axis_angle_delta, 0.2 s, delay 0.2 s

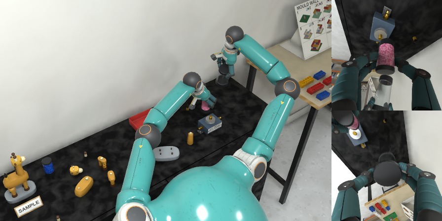R 506 -511 257, 25 -16 -95, 92 -26 29, 46, tips 0 -32 145, 12 32 147, -12 32 147. L 475 -382 161, 18 -53 -83, 94 33 0, 31, tips 0 23 145, 12 -25 147, -12 -24 146. Base. Camera -506 548 1299, 60 -44 -67, -58 -82 1

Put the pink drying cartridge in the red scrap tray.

right position: 0.0 0.0 0.0; gripper: 3.2; thumb: 0.0 2.6 -0.8; index: 0.0 -2.1 -0.5; middle: 0.0 -2.1 -0.5
left position: 5.3 8.1 0.4; rotation: 0.00 -0.01 1.00 12.7; gripper: 1.6; thumb: 0.0 -1.1 -0.3; index: 0.0 0.9 -0.2; middle: 0.0 0.7 -0.2
base: 0.0 0.0 0.0
